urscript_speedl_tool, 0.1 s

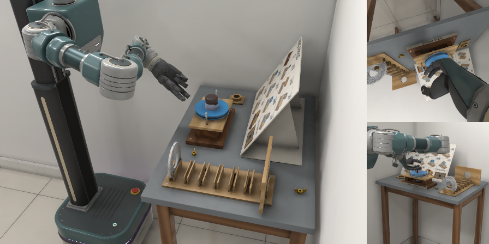R -40 588 1038, 54 8 -84, 47 80 38, 31, tips 15 24 124, 24 70 125, 7 70 125, -10 40 66, -21 39 60. Base. Camera 1540, -3 56 83, 100 5 0

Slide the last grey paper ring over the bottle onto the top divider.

speedl(in_tool([0.045, -0.086, 0.111, 0.31, 0.97, 1.19]), a=5)
rq_move(173)
set_thumb([0.000, 0.000, 0.000])
set_index([0.000, 0.000, 0.000])
set_middle([0.000, 0.000, 0.000])
set_ring([0.000, 0.000, 0.000])
set_little([0.000, 0.000, 0.000])
set_base([0.000, 0.000, 0.00])
